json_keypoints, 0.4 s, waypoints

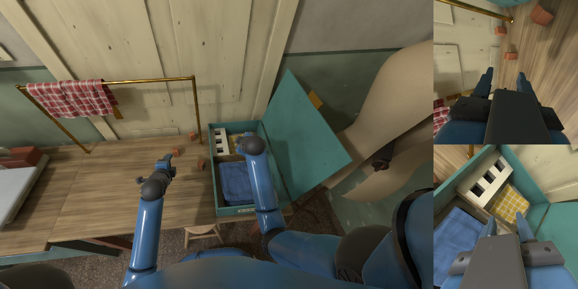R 589 -172 184, 64 0 -77, 63 -57 52, 45. L 527 166 166, 82 -6 -57, -57 5 -82, 54. Base. Head -6 53. Camera 104 -7 829, 60 -6 -79, -10 -100 0
{"right": {"points": [512.2, -172.5, 276.6, 568.6, -153.7, 167.5, 609.5, -190.5, 201.4]}, "left": {"points": [429.1, 173.0, 234.7, 506.6, 167.4, 136.1, 548.3, 163.9, 196.5]}, "base": [0.0, 0.0, 0.000], "head": [-0.099, 0.918]}

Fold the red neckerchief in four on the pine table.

{"right": {"points": [464.1, -152.7, 257.5, 532.7, -136.7, 154.3, 577.7, -150.7, 205.5]}, "left": {"points": [430.2, 154.7, 236.0, 508.5, 142.3, 138.7, 548.9, 136.3, 199.8]}, "base": [-0.1, 0.1, 0.000]}
